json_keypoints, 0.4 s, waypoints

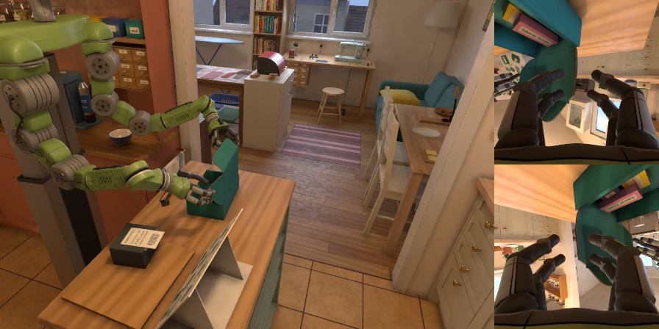R 608 -151 169, 64 57 -52, -62 78 8, 43, tips 19 -33 146, 18 26 146, -18 29 146, -18 -28 147. L 618 183 169, 61 -60 -51, 67 74 -8, 40, tips 18 30 146, 18 -26 146, -18 -28 146, -18 26 147. Base. Camera 883 -1007 808, -13 85 -51, 98 17 3
{"right": {"points": [531.4, -219.2, 231.4, 628.1, -175.6, 166.9, 588.8, -126.5, 172.0], "thumb": [18.7, -33.0, 146.0], "index": [18.4, 26.1, 146.1], "middle": [-18.4, 29.5, 145.8], "ring": [-18.4, -27.6, 146.7]}, "left": {"points": [545.4, 255.4, 230.9, 638.4, 205.1, 166.8, 598.6, 160.9, 171.6], "thumb": [18.3, 29.6, 146.4], "index": [18.4, -26.0, 146.5], "middle": [-18.4, -28.3, 145.8], "ring": [-18.4, 26.3, 146.9]}, "base": [0.0, 0.0, 0.000]}

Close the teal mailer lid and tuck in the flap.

{"right": {"points": [566.1, -226.3, 268.5, 636.8, -184.9, 171.1, 601.6, -118.7, 210.5], "thumb": [18.7, -40.1, 146.8], "index": [18.4, 39.9, 146.7], "middle": [-18.4, 41.2, 146.7], "ring": [-18.4, -40.5, 147.1]}, "left": {"points": [580.0, 261.2, 267.6, 648.8, 215.7, 170.6, 609.6, 151.4, 210.4], "thumb": [18.3, 40.6, 146.4], "index": [18.4, -40.6, 147.2], "middle": [-18.4, -40.4, 146.6], "ring": [-18.4, 40.5, 146.7]}, "base": [-0.2, -0.1, 0.000]}
